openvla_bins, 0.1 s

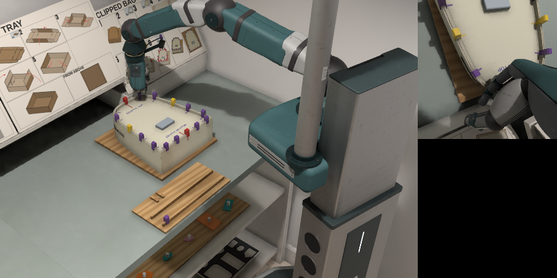R -222 -174 1991, 8 27 96, -12 96 -26, 14, tips 21 9 124, 20 38 112, 6 38 62. Base. Camera 1979, 1 -80 -60

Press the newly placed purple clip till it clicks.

128 127 127 128 128 128 44 128 128 128 128 128 128 128 126 123 128 128 128
